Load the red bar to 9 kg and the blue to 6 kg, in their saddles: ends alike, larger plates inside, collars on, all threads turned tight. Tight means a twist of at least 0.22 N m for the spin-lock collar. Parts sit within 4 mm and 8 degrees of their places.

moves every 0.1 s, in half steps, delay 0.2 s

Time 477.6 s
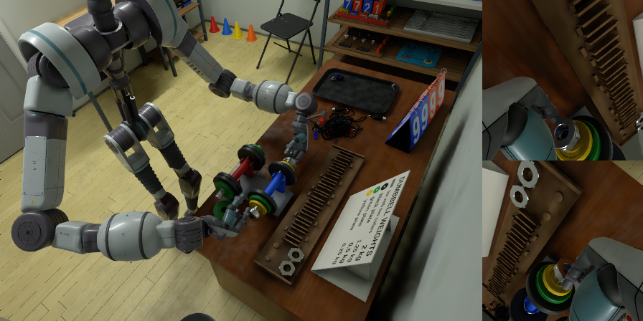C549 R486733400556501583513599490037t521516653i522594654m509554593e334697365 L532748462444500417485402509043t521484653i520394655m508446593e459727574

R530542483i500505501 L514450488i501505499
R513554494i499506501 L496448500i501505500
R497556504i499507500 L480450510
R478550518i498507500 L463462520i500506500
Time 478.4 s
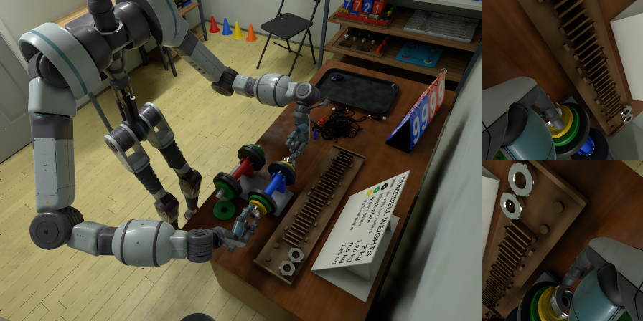C549 R489748399556501583514598490041t521517653i521602655m509554593e341703370 L530732462445502417483402509037t521484653i523407654m508446593e463725575

R472460520 L481556507i497490501
R489450510i500496499 L501560493i497487501
R506446499i501494500e501476479 L519558480i498486500
R526448485i501494500 L537538471i498491500
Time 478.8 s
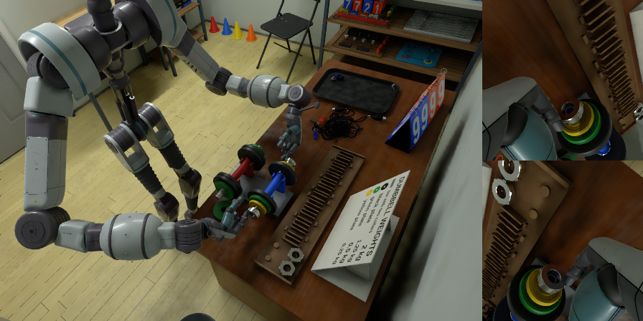C549 R481741405556501583514599489042t521516653i520604654m509554593e332700368 L524743466444501417485402509038t521484653i521404655m508446593e454728578

R542460472i501495500 L544522467i499496500
R549486469 L544502467i500500499
R550508471 L540482469i500503500
R544528476i500503501 L530462479i501505500
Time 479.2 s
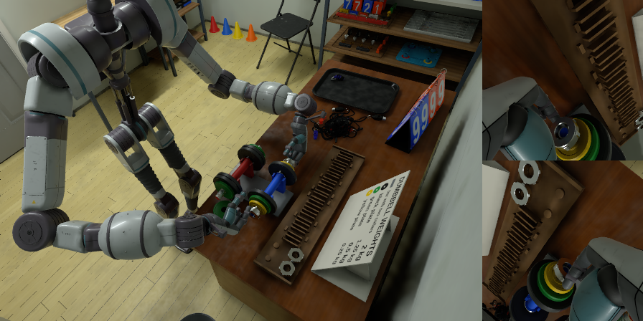C549 R486733401556501583513599490038t521516653i521596654m509554593e335697365 L530747461444501417485402509044t521484653i520393655m508446593e459727573

R531544482i500505501 L513450487i501506500
R513554494i500506501 L494448501i501505500
R496556504i499507500 L478448511i501507500
R478548518i499506500 L464462522i500507500
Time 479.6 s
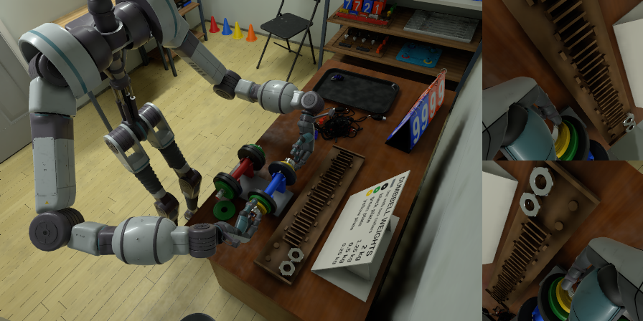C549 R494739396555501583514599490038t521516653i522595655m509554593e344701366 L536740456444501417485402509043t521484653i521396654m508446593e465725568

R464536527 L452478530
R456516533i498502500 L447502533i498500500
R456496533i499499500 L450526529i497496500
R462474528i499498500 L465546519i497493500
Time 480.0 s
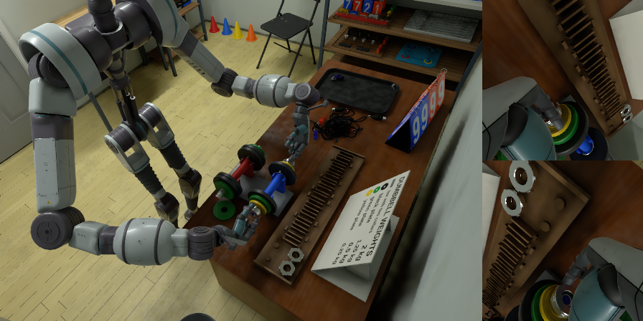C549 R490748400556501583514598490041t521517653i522603655m509554593e342704370 L529732461445502417483402509037t521484653i523407654m508446593e462725573

R472460520i500496500 L481558507i498490500
R489450510i500495500 L503560492i498487500
R506446499i501494500 L520556481i498487500
R526450485i501494499e520482481 L536538473i499492500
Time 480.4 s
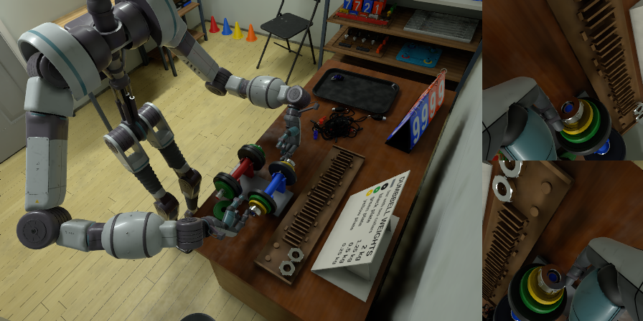C549 R482742406556501583514598489042t521516653i520604655m509554593e333702369 L522741465444502417484402509037t521484653i521406654m508446593e455727579

R540460473i501495499 L545522469
R551484468 L546502466i500501500
R552508470i500502500 L540482469i500503500
R543528474i500503501 L527462478i501505500
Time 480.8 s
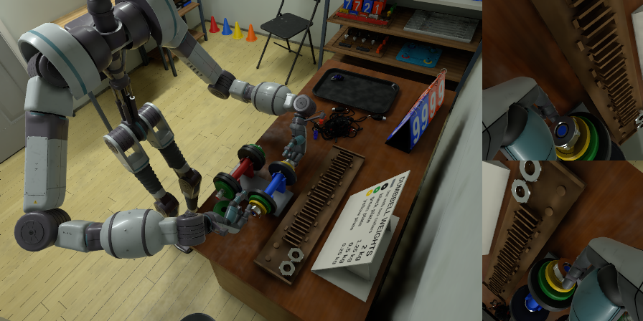C549 R487733403556501583513599490038t521516653i521596654m509554593e336698365 L530747459444501417485402509043t521484653i520394654m508446593e459728572

R530544483i500505501 L514450488i501506500e516494488
R511554495i500506501 L496446500i501507500
R496556504i499507500 L478450511i500508500
R477548516i499506500 L462462523i500507500
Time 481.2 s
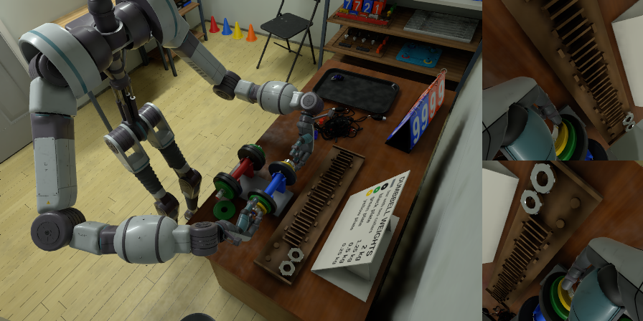C549 R495739398555501583514599490038t521516653i522595654m509554593e345701367 L535740455444501417485402509043t521484653i521395654m508446593e465726567

R464534527 L451480531i499504500
R456514533i499502500 L447502533
R456496533i499499500 L448524530i498496500
R462476528 L458546523i498493501
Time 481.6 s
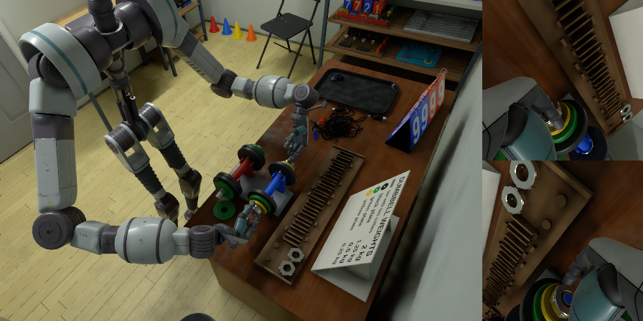C549 R491748402556501583514598490041t521517653i522603655m509554593e343704370 L528733459445502417484402509037t521484653i523408654m508446593e461726572

R473460522i499496500 L470562515i498491501
R489448510i500495500 L492572502i498490501
R506444499i501494500 L514574488i499493500
R524448486i501493500 L537554475i500498499
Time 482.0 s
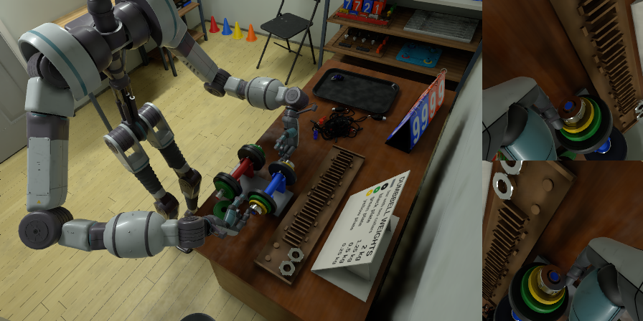C549 R483743407556501583514599490042t521516653i520604655m509554593e334702369 L520742464444501417484402509039t521484653i521403655m508446593e453728578

R541460475i501495500 L550528466i501501499
R553484467e548498494 L539510474i501502500
R553506467i500501500e551504499 L517504489
R548524470i500504500 Li500501500
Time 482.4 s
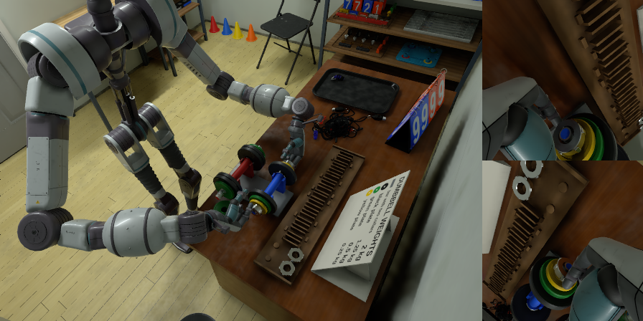C549 R488733404556501583513599490038t521516653i521596654m509554593e337699366 L528751458444500417485402510041t521484653i521400654m508446593e457729572

R542540477
R526562485i500505500 L499500503
R507574496
R474566515
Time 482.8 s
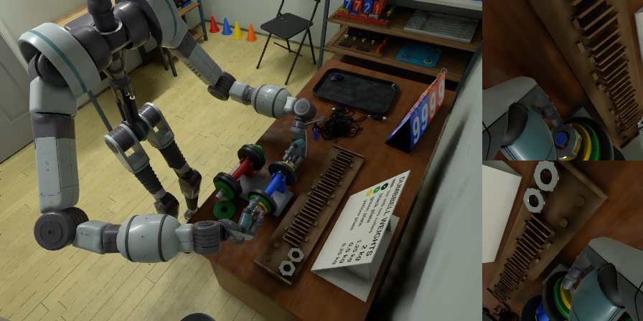C549 R498739399555500583514599490039t521516653i521597654m509554593e347701367 L529751458444501417485402509040t521484653i521401655m508446593e458728570

R449544532i500500501
R454522529
R478506515i500499500
hold
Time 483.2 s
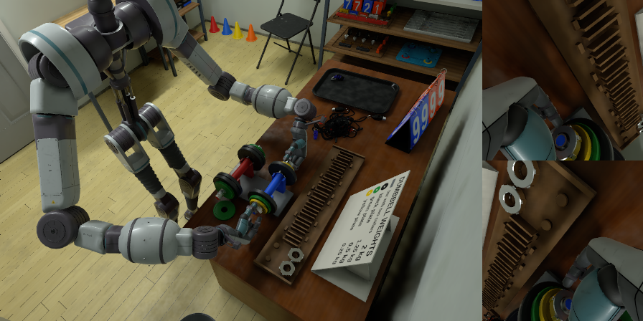C549 R491751403556501583514598490040t521516653i521600655m509554593e342706372 L529751458444501417485402509040t521484653i521401654m508446593e458728570

hold
R502502499
hold
R499500498 L500498500504500504500
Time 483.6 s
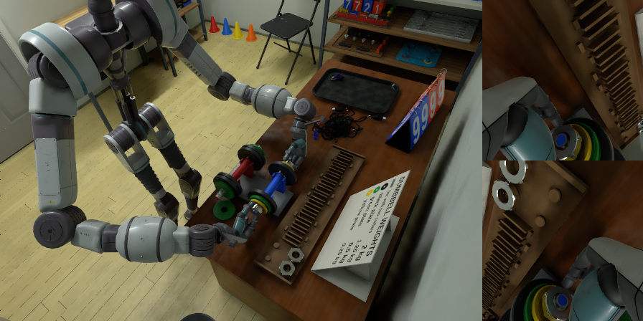C549 R491751403556501583514599490040t521516653i521599655m509554593e342706372 L529751458444501417485402509040t521484653i521401654m508446593e458728570

R504498496 L504498500512500516500
R506498495 L509500500518500527500
R505500497 L508500498523500533500
L502500499530500543500t500497500i500503500
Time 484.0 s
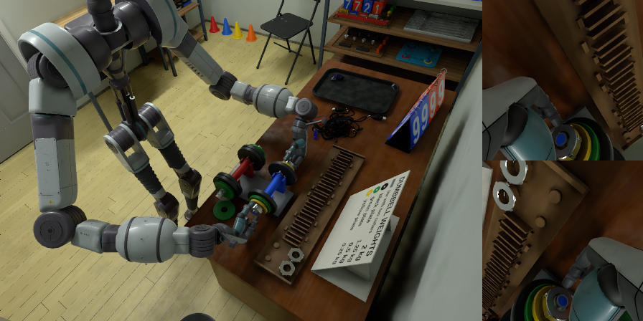C549 R491751403556501583514598490040t521516653i521599655m509554593e342706372 L529751458444501417492400504040t521484653i521401654m508446593e460727570

L499498498539500557500t500495500i500505500e569466473
L499500498542500562500e587448486
L503500501537502553500t500497500i500504500e586442498
L504500503526502539500t501487498i502513498m500500497e563454500
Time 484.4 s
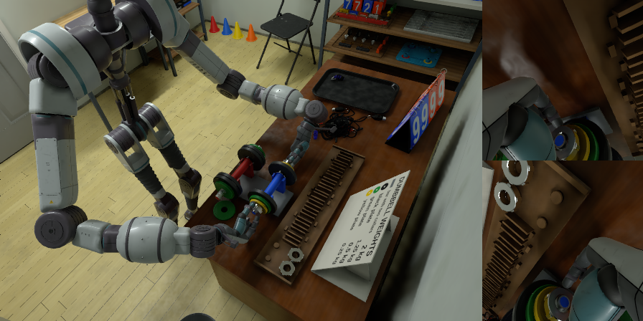C549 R491751402556501583514598490040t521516653i521599655m509554593e343706372 L529751458445501417532408478034t521480653i521405655m508446593e475720564

Lt500499500i500501500m501500500
L500500500504500504500m500500501
Li499496501
L498500501t501489498i501511498m500500499
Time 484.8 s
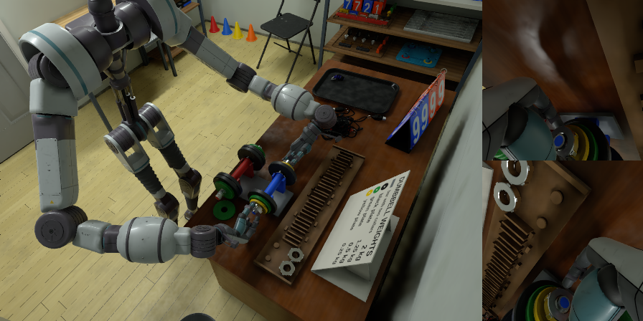C549 R492751403556501583514599490040t521516653i521599655m509554593e343706372 L530751458444501417547418468029t521476653i522408654m509446592e483714564

Lt502473494i504527494m500500496
Lt500501500i500499500m500500501
Lt501487498i502512498m500500499
Lt502472493i504526493m500500497
Lt504460488i506537488
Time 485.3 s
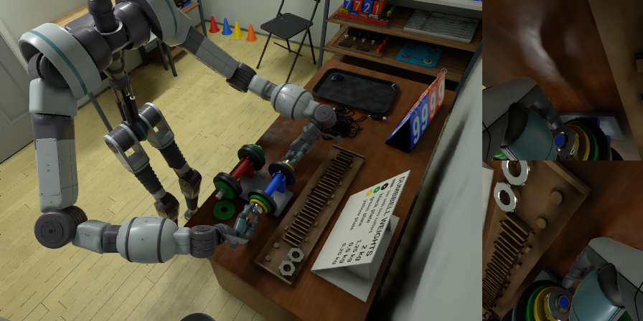C549 R491751403556501583514599490040t521516653i521599655m509554593e343706371 L530751458445501417547418467027t521475653i522409654m509446592e483714565

L502500499492500488500m500500496
L500500500475500463500t504461488i506537488m500500496
L500502500456502437500m500500496
L500502500443500417500m500500496
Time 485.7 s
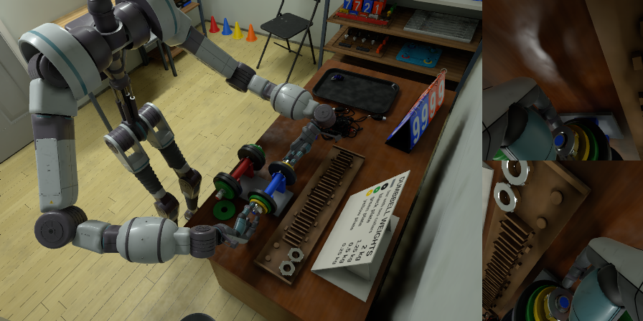C549 R491751402556501583514599490040t521516653i521599655m509554593e343706372 L530751458444501417542414471024t521473653i522411654m509446587e482714565

L500500500436500407500
L498500501434498403500t505460487m500500496
L500500500437498408500
L500502500443498417500
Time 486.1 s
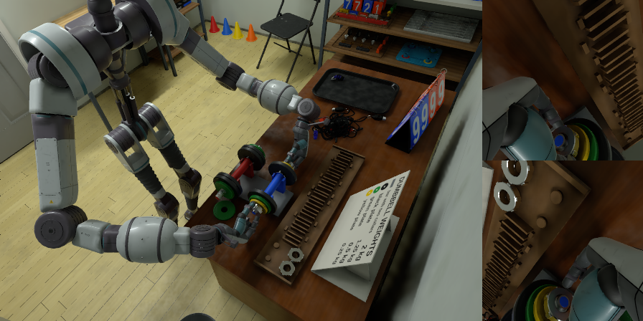C549 R491751403556501583514599490040t521516653i521599655m509554593e343706372 L530751458443501418484402510025t522474653i522411654m509446582e469720578

L500502500447498424500m500499498
L500502500448498427500
L500502500450498431500
L500502500451498433500
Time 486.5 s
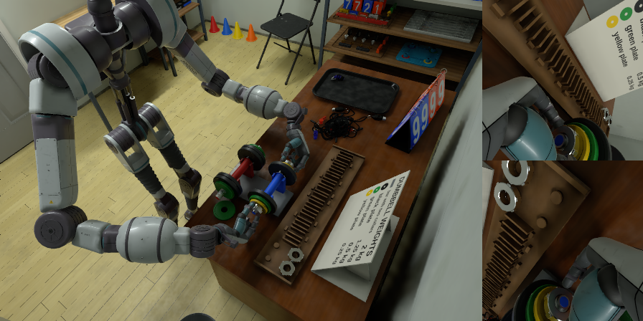C549 R491751403556501583514598490040t521516653i521599655m509554593e343706371 L530750458443502418435438543025t522474653i522411654m509445579e450729580

L502502499451500433500
L502504499455500435500t502470492i505528492
L502502499471498459500t500489498i501510498
L502502499488498484500t499500500i500499500
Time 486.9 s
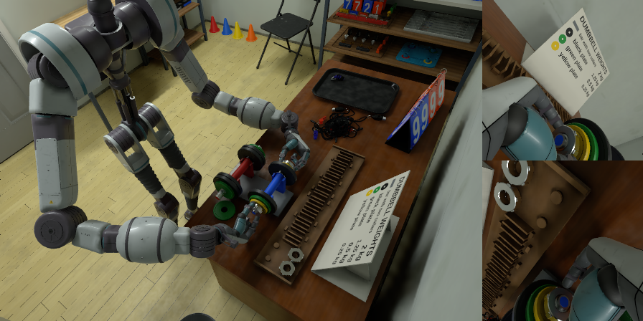C549 R491751403556501583514598490040t521516653i521599655m509554593e343706371 L529750458444502417418492556025t523474653i522411654m509445578e437736567

Lt499500500
Lt499500500i500499500
Lt499500500
Lt499502499i499497500
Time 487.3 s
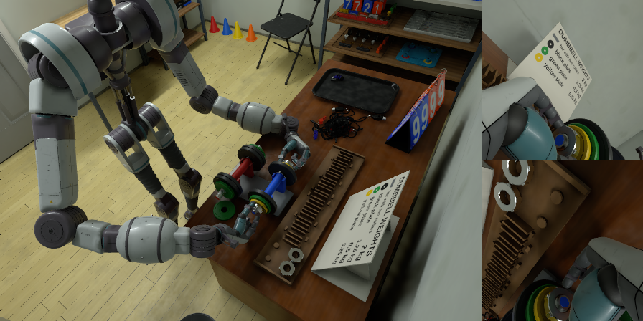C549 R491751403556501583514598490040t521516653i521599655m509554593e343706371 L529751458445501417417507555029t523476653i522409654m509445578e435738560

Lt499507499i499493500m500501504
Lt499509499i500491500m500501507
Lt499506500i500494500m500499509
Lt499501500i500498500m500500508
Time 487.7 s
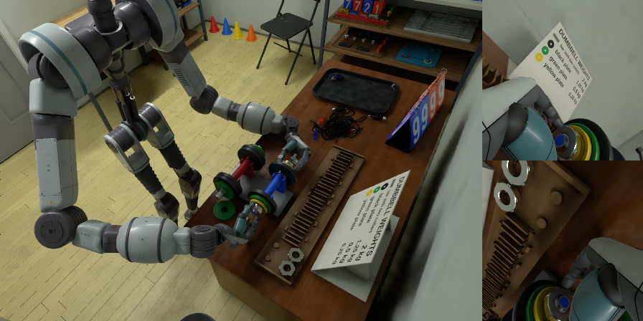C549 R491751403556501583514599490040t521516653i521599655m509554593e343706371 L530751457445501417417507555035t522481653i521404654m509445580e435738560

Lm500500507
Lm500501505
R498500501 L500504500
R496502502499500498500 L500506500501502502500
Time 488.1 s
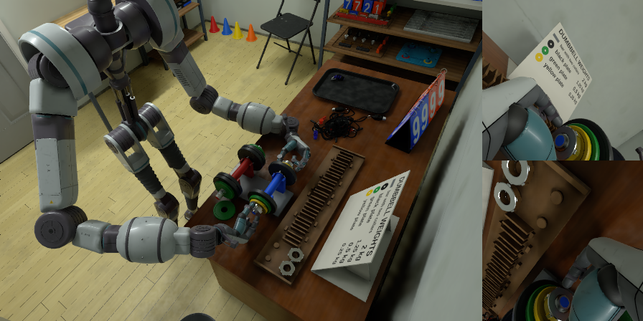C549 R491751403556501583514599490040t521516653i521599655m509554593e343706371 L530751458445501417417507555040t521484653i521401654m509446591e435738560

R498500501496500493500 L500502500508500512500
R502500499492500488500 L500496500516500523500
R504498498487500482500 L498494501524500535500
R502500499484500477500 L501496502531500545500
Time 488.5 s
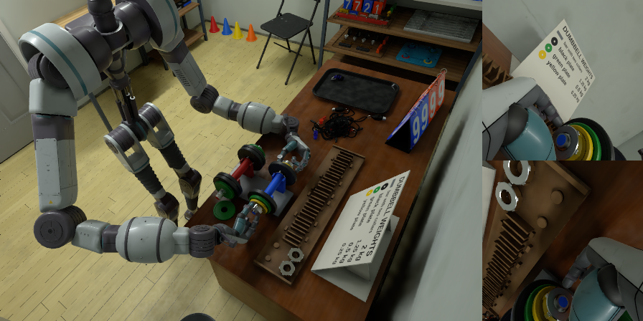C549 R491751403556500583517598488040t521516653i521599655m509554593e342706372 L530751457444501417417501556040t521484653i521401654m509446593e435738561

R500500500481500471500 L501500502538500555500
R498500501480500468500e472512516 L500500500543498564500
R500500500476500465500 L500500500547498568500
R500502500475500463500 L500500500549500572500e577458542
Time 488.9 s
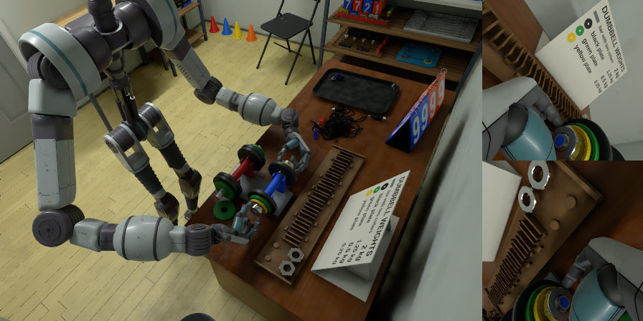C549 R491751403555501583534591477040t521516653i521599655m509554593e338708374 L529751458444501417424460551040t521484653i521401654m509446593e440734573

R498502501474500461500 L503500501552500575500
R500500500472500458500 L502500499555500580500
R500500500472500456500t500502500i500498500 L502500499559500584500t500498500i500502500
R501502502471500454500t500505500i500495500 L500500500561500588500t500495500i500505500
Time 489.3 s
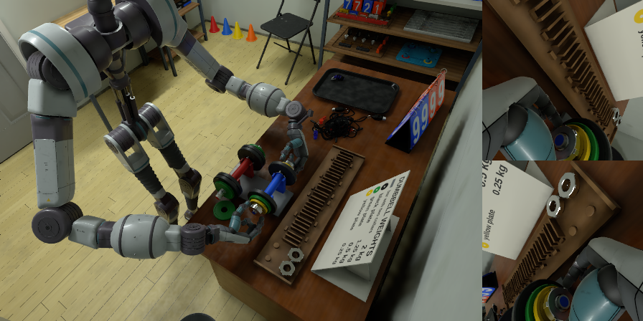C549 R491751402555501584557573461040t521516653i521599655m509554593e333712379 L529751458444500417458413528040t521484653i521401654m509446593e455726582

R500502500473502453500 L503498501560502586500
R500504500476502461500t500505500i500496500 L502498499552502573500t500496500i500504500
R499502498481502471500t501515498i502485498m500500497 L502498499538502555500t502485499i502513499m500500497
R499498498490500485500t500501500i500499500m500501500 L499498498520504532500t503473495i504526495m500501496
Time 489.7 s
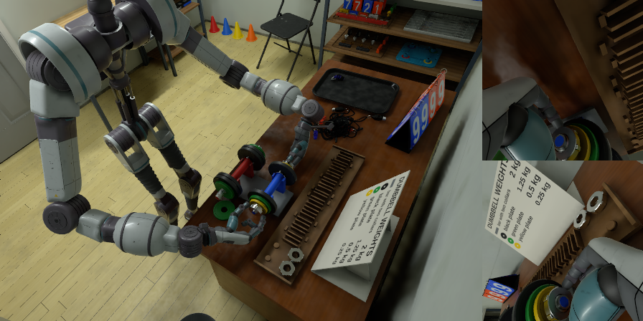C549 R491751403555501583577539449033t521521653i521594655m509554593e330725398 L530751458445501416523404484034t521480653i521405654m509446593e477716574

Ri500504500m500500501 Lt502474495i503524495m500500496
R500500500501500497500t499497500i499505500m500500502 L498498496501502502500t500503501i499494501m500500503
Ri500499500 Lt501497500i500503500
Rt500499500i500495500 Lt502481497i503519496m500499500
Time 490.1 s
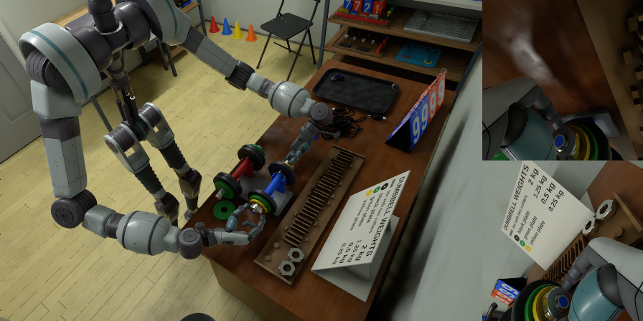C549 R491751402555501583579531447031t522523653i522593654m509554593e331727402 L530751458444501417536410475026t521475653i522411654m509446589e481714569

Ri500496500 L499500498t503466491i506535490m500500496
Rt500501500i500496500 Lt503462488i506538487
Rt501508499i501494499m500500499 Lt503460487i506539486m500500496
Rt502523496i503479495m500500497 Lt504461488m500500496
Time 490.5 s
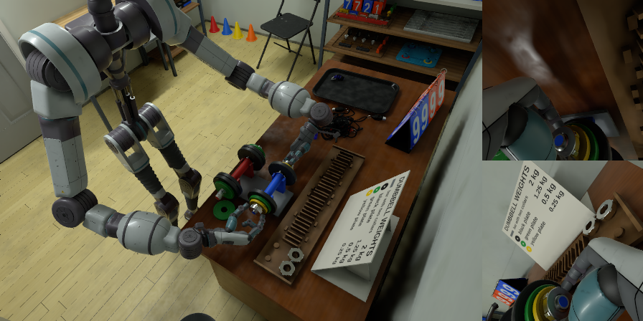C549 R491751402556501583579530447031t521521653i522591655m509554593e331728403 L529751458444501417536410475025t521474653i523411655m509446589e481714569

Rt503535491i506467490m500499496 Lm500500496
Rt503538489i506464488m500500496 Lm500500496
R500500500502500504500t503538489i506463488m500500496
R503498501512500521500m500500496 Lm500500496
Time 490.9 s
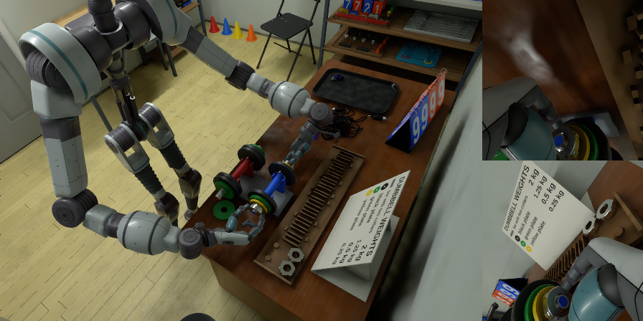C549 R491751403556501583579530447025t522526653i523589654m509554590e331728403 L530751458444501417536410475025t521474653i522411654m509446584e481714569

R503498501525500537500i506463487m500500496 L499500498499500498500
R501498502533500548500t506538488m500500496e501422384 L499500498493500490500
R501500502536500554500 L499500498488500481500m500498498
R501500502536500556500t509539488m500500496e524426404 L499500498484500477500
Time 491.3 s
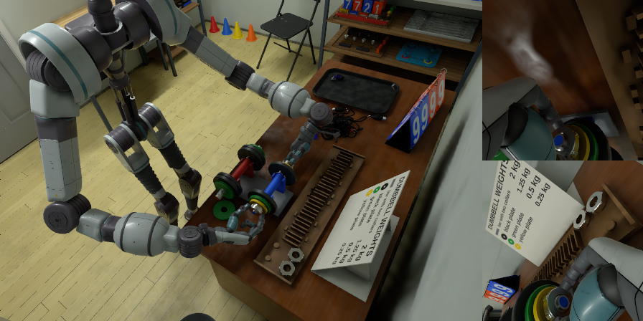C549 R491751403556500583570555453025t518526653i525588654m509554584e330719388 L530751458444501417533409476025t521474653i522411654m509446580e481715570

R500500500535500554500 L500500500481500471500
R502498499532500551500 L499500498477500467500
R502498499527500545500t509538488m500502498 L499500498476500465500
R502498499523500538500 L498500501478500469500
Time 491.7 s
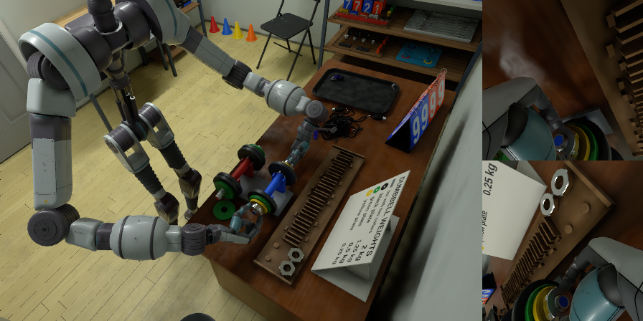C549 R491751403556500583546583469025t519526653i525588654m509554580e334709375 L530751458444501417517402487026t521474653i522411654m509444578e478716573

R502498499518500527500 L498500501483498475500
R504498498512498521500 L500500500488498479500
R504498498511498517500 L500500500489500483500
R504498498511500517500 L499502498488500484500
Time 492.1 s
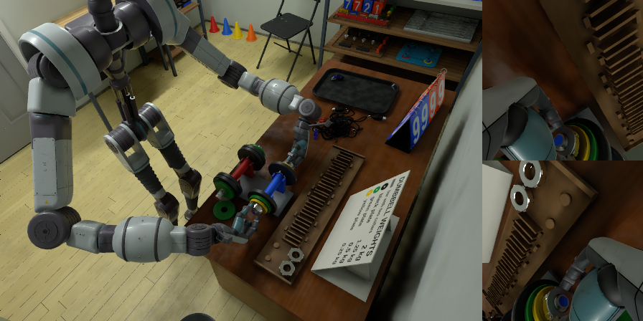C549 R491751403556500583525595483026t520526653i525588654m509556579e339704370 L530751458444501417497400501026t521474653i522411654m509444578e472718578

R504500498511500517500 L499502498488500484500
R504500498511500517500t509539488 L498500501489500483500
R504500498511500517500 L500502500490500485500
R504500498511500517500 L500502500490500485500
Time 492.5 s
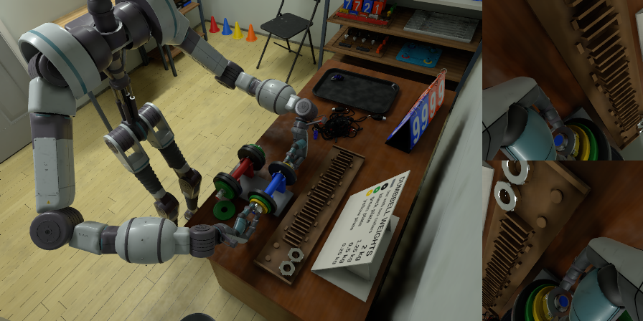C549 R491751403556501583513599491026t520526653i525588654m509556579e343703368 L530751458444501417485402509026t521474653i522411654m509444578e468720580

R504500498512500521500 L500502500486500480500
R504500498517500525500 L499502498483498475500
R504500498518500527500t510539488i504464488 L500502500482498473500
R504500498519500529500 L502502499481500471500
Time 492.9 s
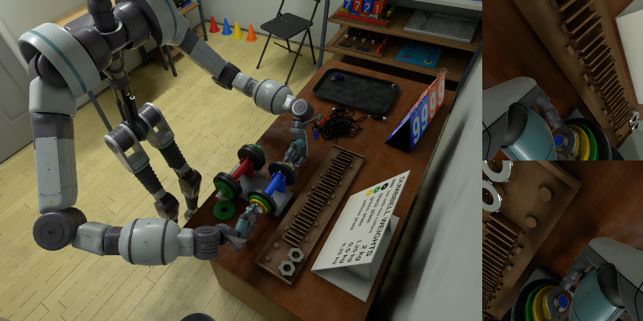C549 R491751403556501583500600500026t521526653i525588654m509556579e346702367 L529751458444501417472406518026t522474653i522412654m509444578e464722582

R504500498519500529500 L504502498480500472500
R505502497519500529500 L503504496479500470500
R505504497519500529500 L504504498480498469500t499460487
R504504498520498531500 L504504498481498471500
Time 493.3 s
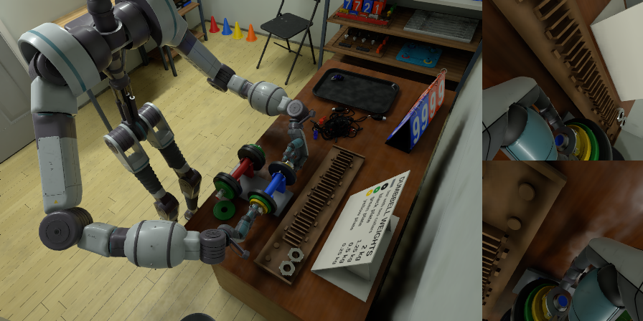C549 R491751403556500583480597513026t522526653i526588655m509556579e352700366 L529751458444501417455416530026t525474653i522412654m509444578e458725583

R504504498520498531500t514539488e540492496 L504504498480498472500
R504504498521500530500 L504504498479500470500
R502506499521500530500t517537489i500466488 L504504498480500469500t494460487
R502506499519500529500t519536489i500467489 L505502497481498471500
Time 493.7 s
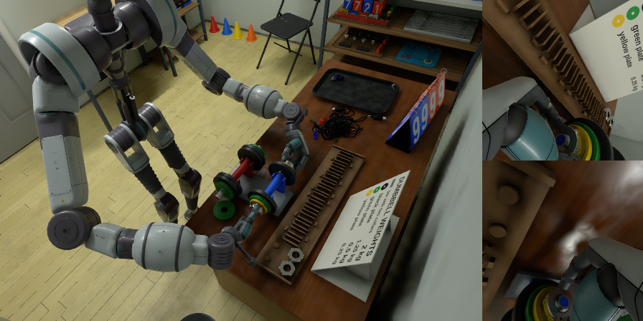C549 R491751403556501583460588526025t515526652i528587655m509556579e361699366 L529751458444501417438433541026t530475653i522412654m509444578e449729581

R502504499512500521500t521535490i501469490 L505502497486498480500t489460487
R502502499508498512500i502472491 L505500497492498488500
Rt524535490 Lt486460487
hold
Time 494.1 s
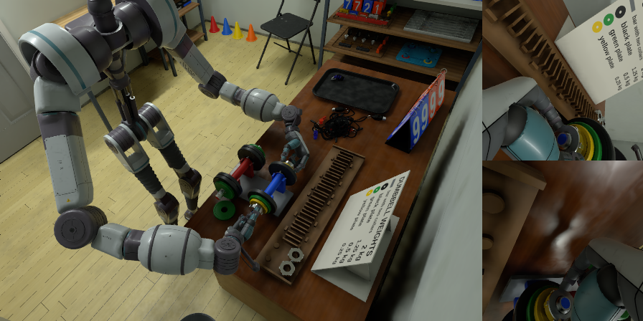C549 R491751403556501583450581533026t513525652i525587654m509556579e364699366 L529752458444501417431444546026t533475653i522413654m509444578e446731579

Rt525536490
Lt485460487i507538486
Rt515521497i501484497 Lt495478495i504522494
Rt501502500i500498500 Lt500498500i500502500
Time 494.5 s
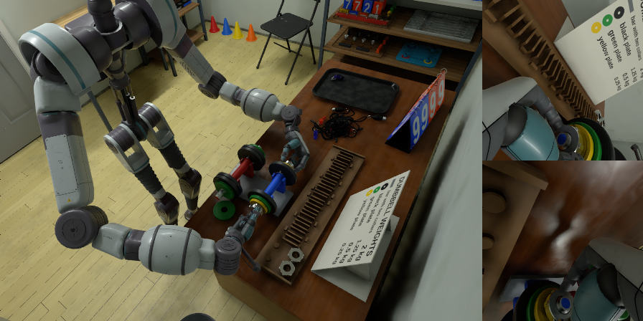C549 R491752403555501583451581532026t513525652i523587654m509556579e365699366 L529752458444501417431444546026t532475653i522412654m509444578e445731579

Rt500499500i500501500 Lt501501500i499500500
Li500499500
Rt502500500i499501500 Lt500499500i500499500
Rt502500500i499501500 Lt500499500i500499500
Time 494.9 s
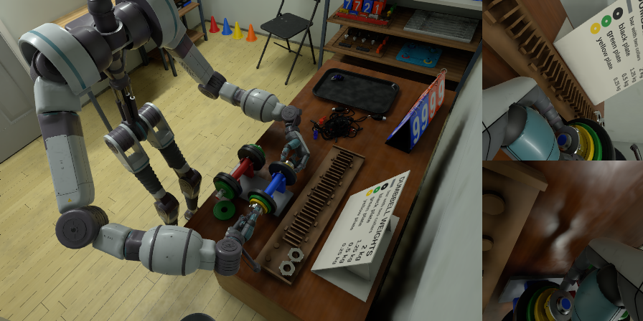C549 R492752403555501583449580533029t511522652i524589655m509556579e365699366 L530752457444501417430446546030t532478654i522411655m509444578e445731579

Rt503496500i499504500 Lt500502500i500496500
Rt508493501i499509500m500499506 Lt494505500i499491500m500501506
Rt510492501i498512500m500498509 Lt490507499i499490499m500503509
Rt509496501i499508500m500498509 Lt491504500i500495500m500501510
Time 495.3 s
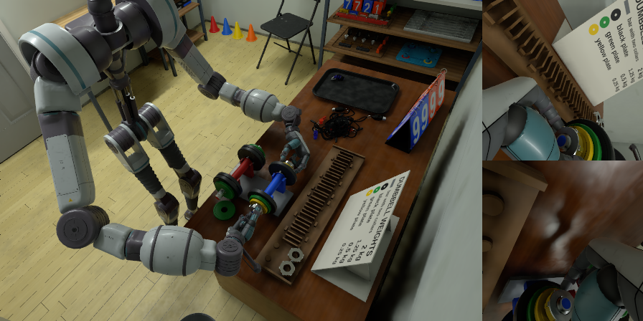C549 R492752403555501583448579533034t512520652i523593655m509556579e366699366 L530752457445501417429446546033t532480654i522408655m509444578e445731578

Rt503500500i499501500m500500507 Lt494501500m500500508
Rt501502500m500500505 Lt498499500m500499505
R498498501m500501504 Lm500500503
R495494503i500499500 L498498501t500499500m500500502
